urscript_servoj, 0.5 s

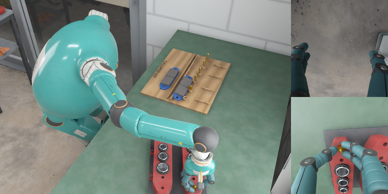R joints 86 105 -45 42 94 -104 154, 403 -731 921, 0 -1 -100, -99 16 0, 8, tips 0 -13 145, 12 12 147, -12 13 146. L joints 11 37 -45 66 -164 26 -46, 85 353 217, 0 0 -100, 0 -100 0, 126, tips 0 75 145, 12 -74 147, -12 -74 147. Torso joints 309. Base. Camera 191 -1252 1812, 7 73 -68, 100 -10 0
servoj([1.5075, 1.8391, -0.7932, 0.7368, 1.6349, -1.8224, 2.6818]) # right
rq_move(238) # right
set_thumb([0.000, -0.013, 0.145]) # right
set_index([0.012, 0.012, 0.147]) # right
set_middle([-0.012, 0.013, 0.146]) # right
servoj([0.1935, 0.6531, -0.7883, 1.1474, -2.8636, 0.4599, -0.8044]) # left
rq_move(0) # left
set_thumb([0.000, 0.075, 0.145]) # left
set_index([0.012, -0.074, 0.147]) # left
set_middle([-0.012, -0.074, 0.147]) # left
set_torso([0.309])
set_base([0.000, 0.000, 0.0000])

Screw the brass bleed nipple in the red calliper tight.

servoj([1.4410, 1.8575, -0.7497, 0.7616, 1.6699, -1.8120, 1.5247]) # right
rq_move(211) # right
set_thumb([0.000, -0.019, 0.145]) # right
set_index([0.012, 0.019, 0.146]) # right
set_middle([-0.012, 0.019, 0.146]) # right
set_base([0.000, 0.000, -0.0001])
